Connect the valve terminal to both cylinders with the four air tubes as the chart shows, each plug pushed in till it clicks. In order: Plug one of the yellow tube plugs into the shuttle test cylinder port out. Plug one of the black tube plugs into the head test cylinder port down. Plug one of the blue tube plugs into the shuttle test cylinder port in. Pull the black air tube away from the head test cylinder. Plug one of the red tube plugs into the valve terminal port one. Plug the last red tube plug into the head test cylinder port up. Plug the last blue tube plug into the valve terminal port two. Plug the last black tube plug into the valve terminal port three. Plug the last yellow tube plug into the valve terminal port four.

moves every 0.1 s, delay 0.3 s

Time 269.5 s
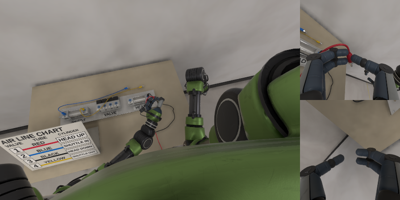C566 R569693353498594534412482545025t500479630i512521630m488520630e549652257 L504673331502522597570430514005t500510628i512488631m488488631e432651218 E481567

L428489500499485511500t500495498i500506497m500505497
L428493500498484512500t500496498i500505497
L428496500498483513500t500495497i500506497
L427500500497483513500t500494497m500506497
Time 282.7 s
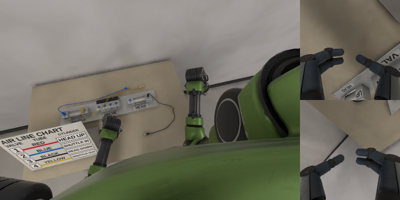C566 R569693353498594534412483545025t500479630i512521630m488520630e549652257 L444728299506600493427510568026t500522630i512479630m488479631e442650209 E481567

L494508478500484499500
L496507485500488499500
L497505491500492499500
hold
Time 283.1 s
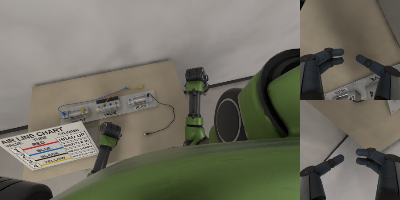C566 R569693353498594534412482545025t500479630i512521630m488520630e549652258 L442730289509599495413510548026t500522630i512479630m488479631e441648202 E481567

hold
hold
hold
B498500500
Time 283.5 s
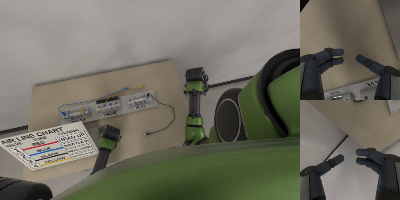C566 R569693353498594534412482545025t500479630i512521630m488520630e549652257 L442732287510599496410511542026t500522630i512479630m488479631e441648200 E481567

B492500500
B483500500
L501499497 B474500500
B465500500
B456500500
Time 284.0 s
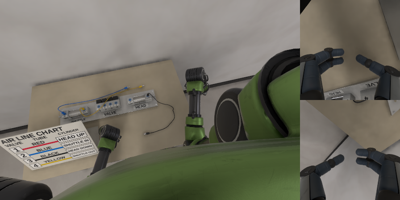C566 R569693353499594533412483545025t500479630i512521630m488520630e549652257 L442732286510599496410511542026t500522630i512479630m488479631e441648200 E481567

B448500500
B442500500
B437500500
B433500500
